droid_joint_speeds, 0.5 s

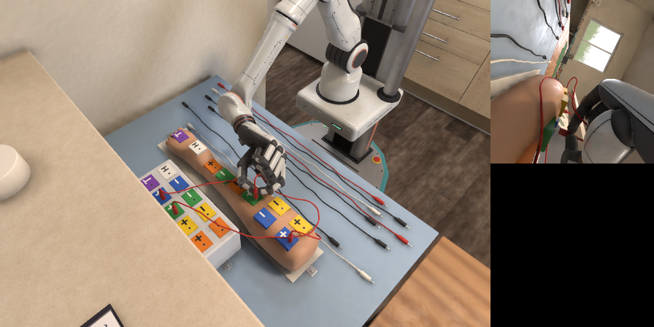R joints 4 26 111 73 90 118, 700 210 145, 83 52 -19, -50 85 13, 0, tips 23 50 156, 27 75 158, 10 64 88, -14 62 79, -31 60 72. Torso joints 362. Base. Camera 1013 553 860, -39 -48 -79, -74 67 -3

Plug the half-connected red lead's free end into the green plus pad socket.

[0.00, 0.02, 0.00, 0.00, 0.00, -0.02, 1.00, 0.001, 0.006, -0.004, 0.001, -0.006, -0.004, 0.000, 0.000, 0.000, 0.000, 0.000, 0.000, 0.000, 0.000, 0.000, 0.000, 0.000, 0.000, 0.000]
